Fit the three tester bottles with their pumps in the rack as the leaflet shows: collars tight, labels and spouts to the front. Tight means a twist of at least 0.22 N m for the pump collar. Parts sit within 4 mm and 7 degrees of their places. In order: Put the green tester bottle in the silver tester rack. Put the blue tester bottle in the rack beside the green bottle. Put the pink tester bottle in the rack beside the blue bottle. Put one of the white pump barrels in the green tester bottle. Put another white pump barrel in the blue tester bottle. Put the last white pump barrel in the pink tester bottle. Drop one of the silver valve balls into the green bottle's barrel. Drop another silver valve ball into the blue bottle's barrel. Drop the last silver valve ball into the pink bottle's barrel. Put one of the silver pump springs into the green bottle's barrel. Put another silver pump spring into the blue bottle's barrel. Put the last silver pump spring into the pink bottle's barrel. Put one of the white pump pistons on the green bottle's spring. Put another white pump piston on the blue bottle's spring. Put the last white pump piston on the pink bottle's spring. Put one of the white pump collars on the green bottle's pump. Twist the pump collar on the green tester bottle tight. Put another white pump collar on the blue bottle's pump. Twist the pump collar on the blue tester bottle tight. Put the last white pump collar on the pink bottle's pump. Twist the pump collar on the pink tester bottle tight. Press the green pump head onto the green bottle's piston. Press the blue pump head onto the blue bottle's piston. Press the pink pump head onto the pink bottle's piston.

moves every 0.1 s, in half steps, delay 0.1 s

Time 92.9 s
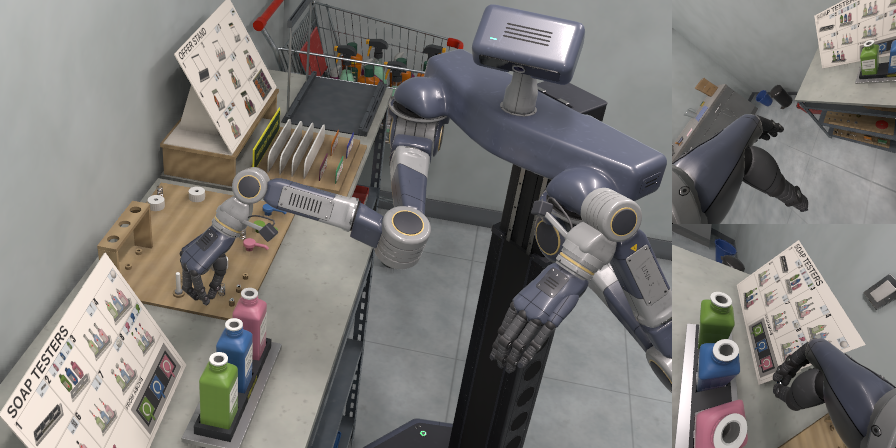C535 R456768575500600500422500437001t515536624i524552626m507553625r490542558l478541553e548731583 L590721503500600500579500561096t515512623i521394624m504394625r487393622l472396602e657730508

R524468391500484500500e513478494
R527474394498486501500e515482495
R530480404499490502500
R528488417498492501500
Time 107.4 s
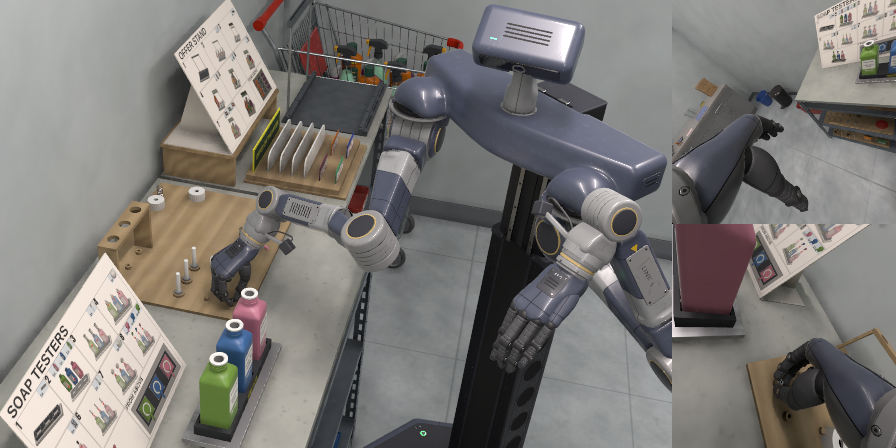C535 R463808624500600500416500446004t515536624i524556625m506554626r491540565l479539559e534738588 L590720503500600500579500561096t515512623i521394624m504394625r487393622l472396602e657730508

Ri499495499r500500497
Rt500505499m500497499r500500497l501500497
Rr500500497
Rl501501498
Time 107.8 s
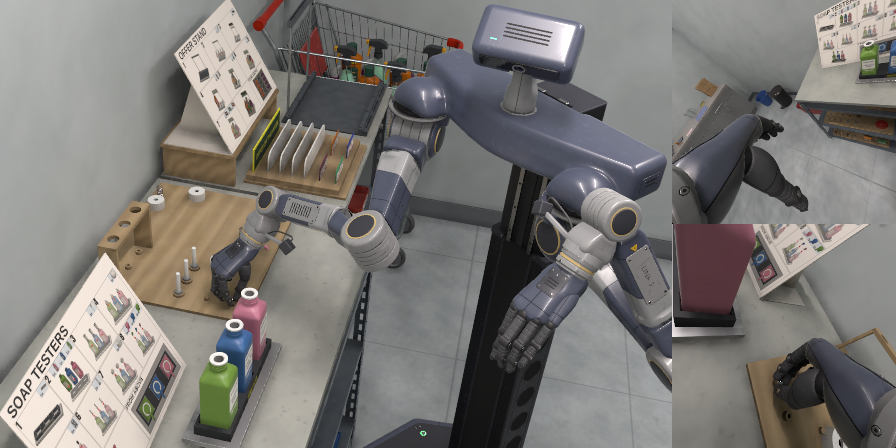C535 R463808624500600500416500446002t515537624i524554626m506554625r490540563l479539557e534738588 L590720503500600500579500561096t515512623i521394624m504394625r487393622l472396602e657730508

R502494501t501505498i499496499r500501498l500501498
R503464497t501507498i499495499m500496499r500501498
R506430486500498500500i499494498m500495498r500501498l500500498e513458481
R513408465500496500500t501506498i499495498m500497498r500501498l500501498e528440475
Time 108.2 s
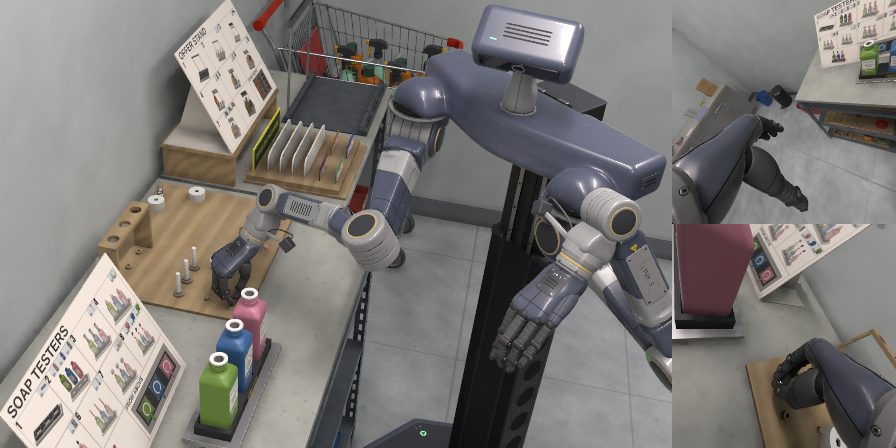C535 R463805624500600500416500446002t515537624i524554626m506553625r490541560l479540555e534736587 L590720503500600500579500561096t515512623i521394624m504394625r487393622l472396602e657730508

R518398442t501505499i499496499m500498499e550432473
R523400431500496500500t501506498e567430474
R525406424500494500500t501507498m500497499
R526410419499494498500t501508498i499495498
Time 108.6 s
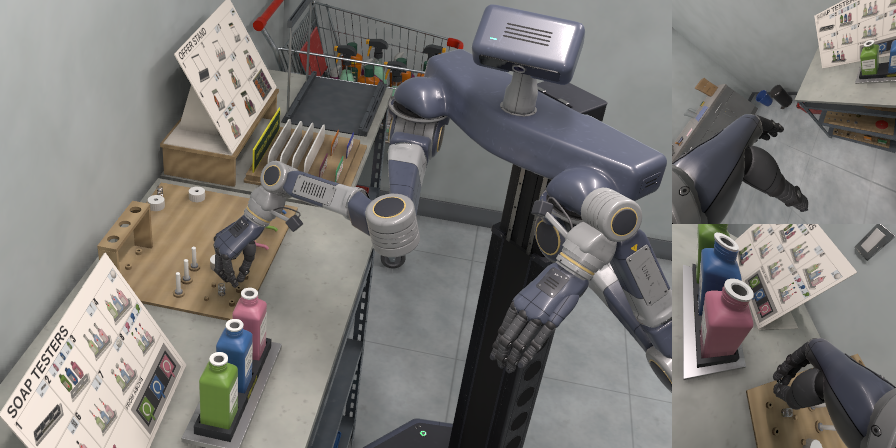C535 R467783612499600500417500444002t515537624i524553626m506553625r490542559l479541553e545722582 L590720503500600500579500561096t515512623i521394624m504394625r487393622l472396602e657730508

R526418419499494498500r499500499
R525432424500494500500e567458501
R523448431t501506498
R518472442500498500500t501505498i499497498m500498499
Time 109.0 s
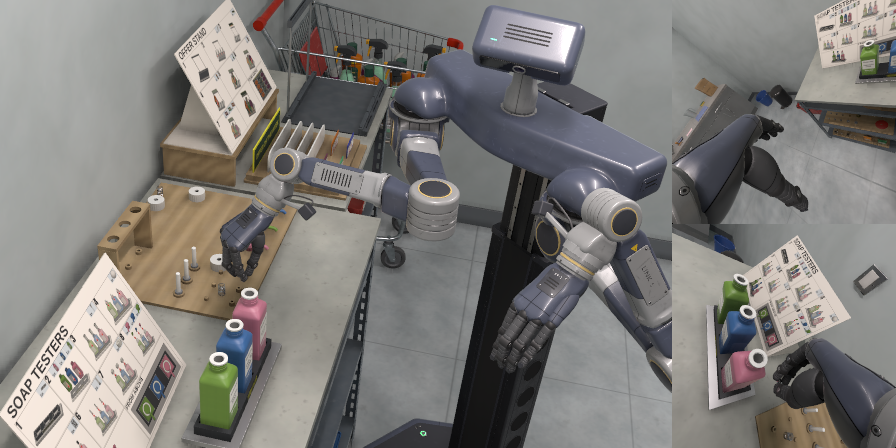C535 R473766594500600501420500440001t515537624i524553626m507553625r490542558l478541553e561711580 L590720503500600500579500561096t515512623i521394624m504394625r487393622l472396602e657730507

R514494454i499497499r500500501l500499501
R508514477
R503526495i499496499
R501518502498498501500
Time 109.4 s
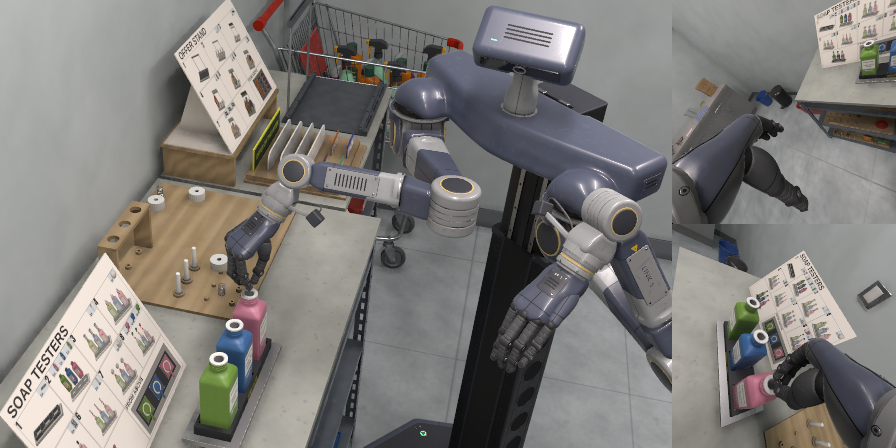C535 R476763583500600501420500439002t515537624i524554626m507553625r490542559l478540553e569711581 L590720503500600501579500561096t515512623i521394624m504394625r487393622l472396602e657730507

hold
R501500504
hold
hold
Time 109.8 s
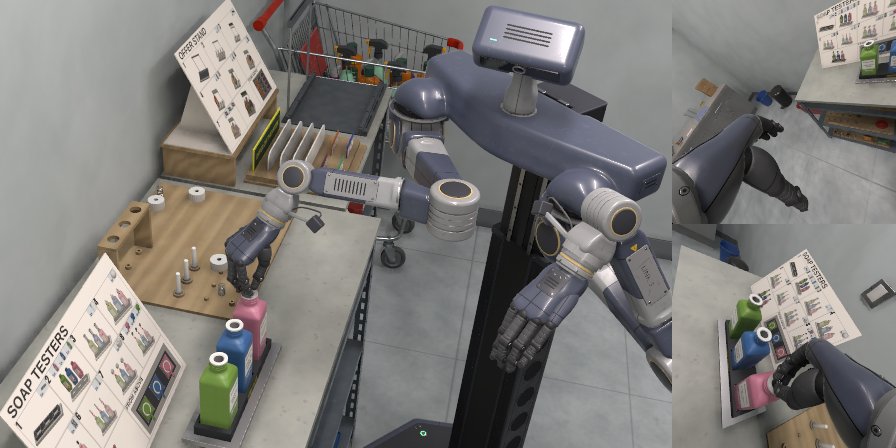C535 R476766583499600500421500439002t515537624i524553626m507553625r490542559l478540554e569712581 L590720503500600500579500561096t515512623i521394624m504394625r487393622l472396602e657730507

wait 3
R499500502500498500500t501503499i499498499m500499499
R499502502500496500500t501500500i500499500m500499500
Rt500499500i500502500m500502500
Rt500497500i500503500m500503500
